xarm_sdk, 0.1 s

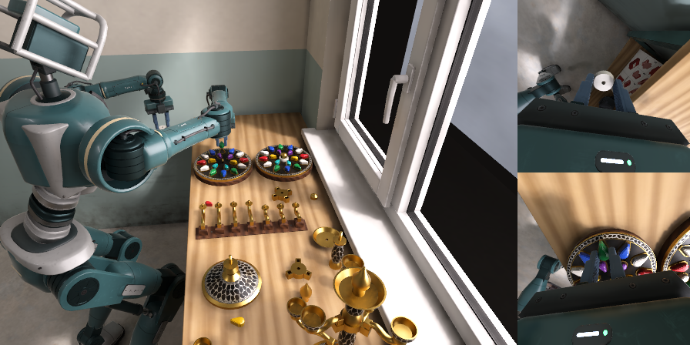R 582 -28 757, 0 0 -100, 70 -71 0, 19. L 540 279 752, 0 0 -100, 90 -43 1, 36. Base. Camera -339 -916 1505, 65 50 -57, 61 -79 0
right.set_servo_cartesian([582.4, -28.2, 757.0, 180.0, -0.1, 44.5])
right.set_gripper_position(145)
left.set_servo_cartesian([540.1, 278.7, 751.5, 179.7, 0.1, 64.5])
left.set_gripper_position(282)
base.move(0.0, 0.0, 0.0)

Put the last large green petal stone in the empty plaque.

right.set_servo_cartesian([580.9, -29.8, 754.0, 180.0, 0.0, 44.4])
right.set_gripper_position(81)
left.set_servo_cartesian([540.0, 278.7, 751.6, 179.7, 0.0, 64.5])
left.set_gripper_position(205)
